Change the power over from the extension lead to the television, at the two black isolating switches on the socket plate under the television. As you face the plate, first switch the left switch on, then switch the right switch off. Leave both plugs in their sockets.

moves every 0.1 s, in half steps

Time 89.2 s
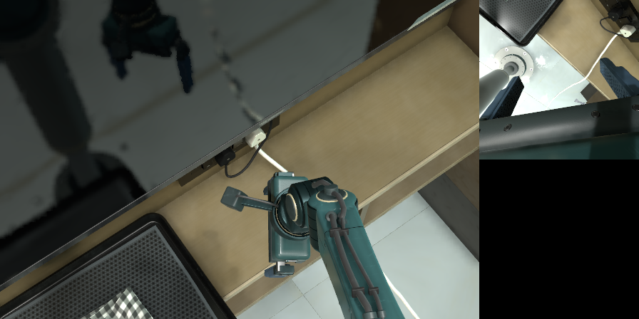C565 R507779350480596519500481598110

R500500500500500500460
R497504505500502502460
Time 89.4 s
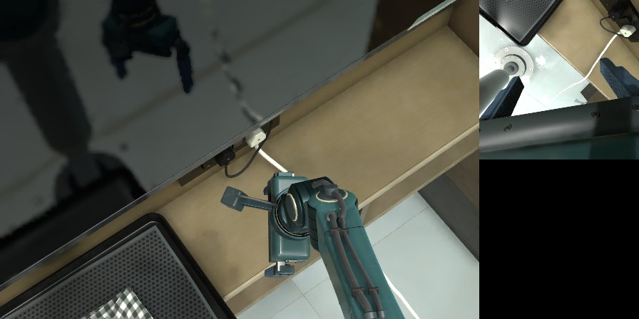C565 R507779350480596519500481598110

R494512510501508506460
R488522519503514512500
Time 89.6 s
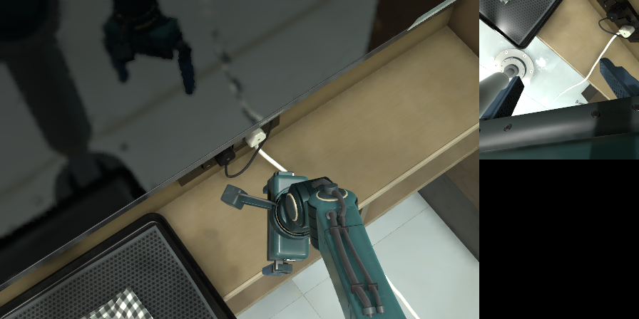C565 R507780351479596520502480598109

R484532527504520517500
R480540534505524521460
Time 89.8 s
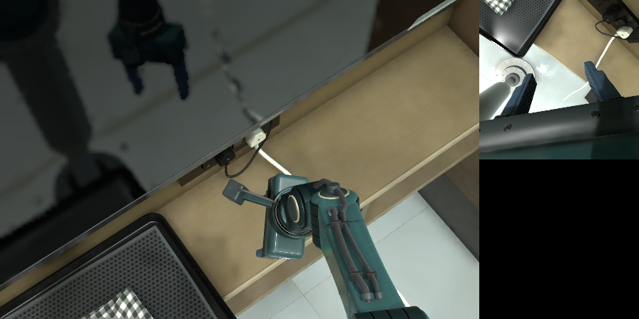C565 R505784354474594523512479597070

R477544539506528525460
R476546541507530527460
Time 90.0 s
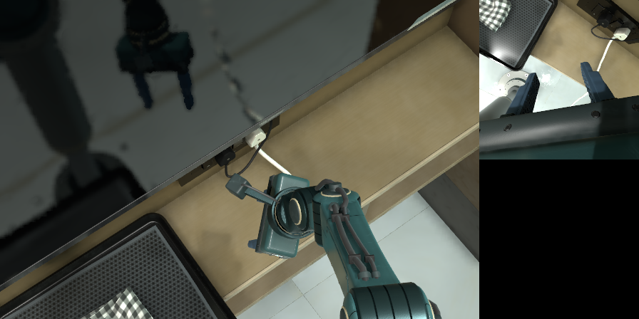C565 R502788358468591528523479595050

R476546543507530527460
R476546543507530527461
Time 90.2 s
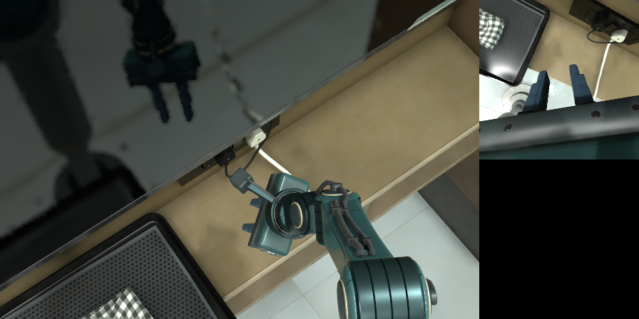C565 R500793363463587534535479591030

R476548541507530527500
R476548541507530527500
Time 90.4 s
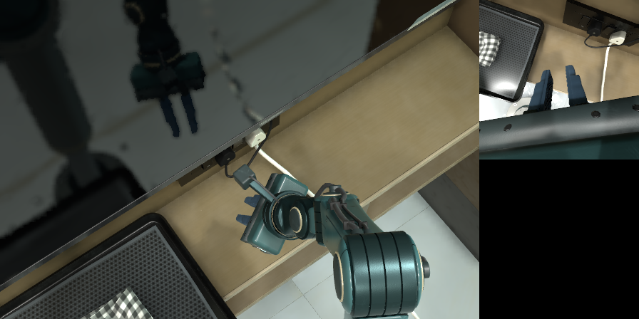C565 R497798367459582539546481587010

R478546543506530525500
R478546545507530527500
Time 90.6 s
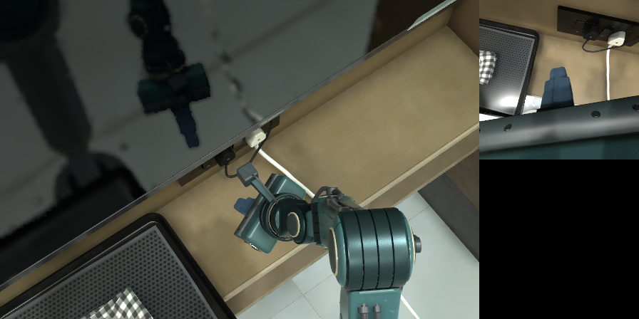C565 R495802371457578545556484581000

R478546545507530527500
R478546543507530527500
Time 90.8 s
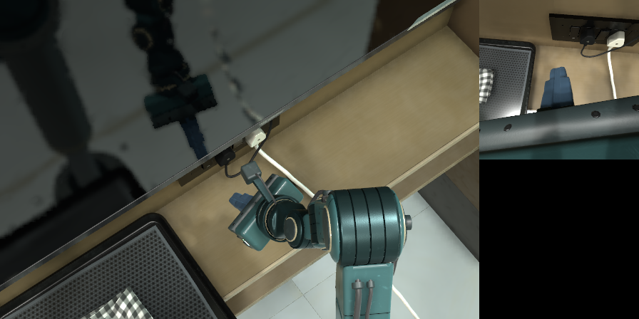C565 R493807375455573552565488575000

R478546543507530527500
R479542540506528525500
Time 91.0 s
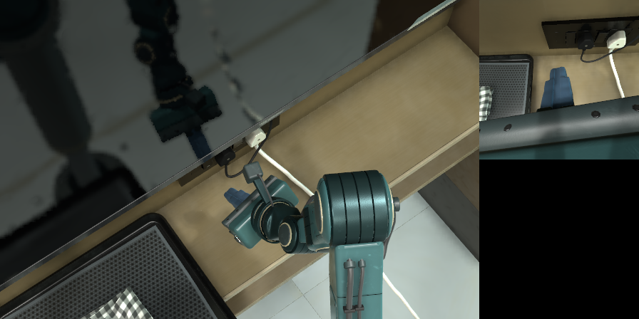C565 R491810379454569556572491569000

R482538536505524521500
R487530528504520515500
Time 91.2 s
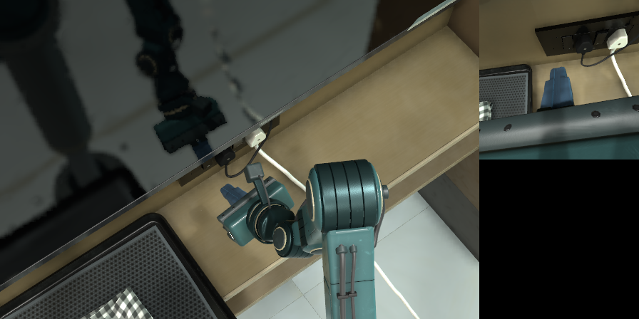C565 R489815383454563562579497561000

R491522521503516512500
R495514512502510508500
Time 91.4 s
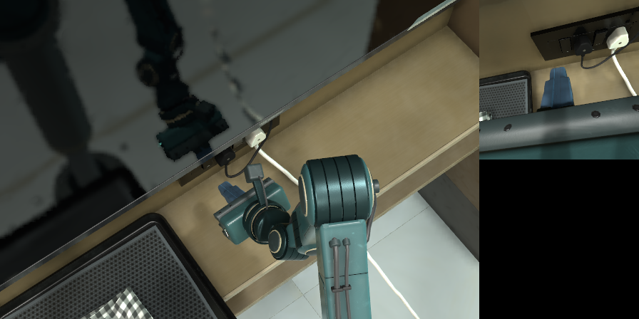C565 R488817385455561565582499557000

hold
hold
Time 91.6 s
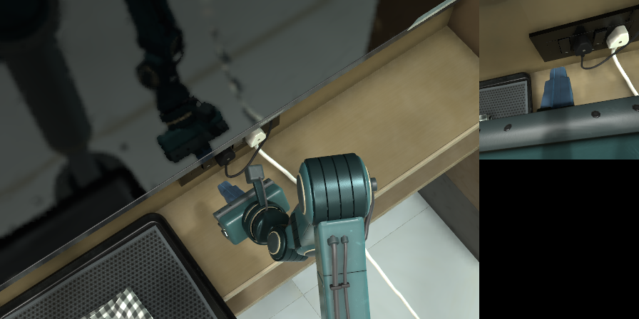C565 R488817385455560566583500556000

hold
R497516511
R491534523
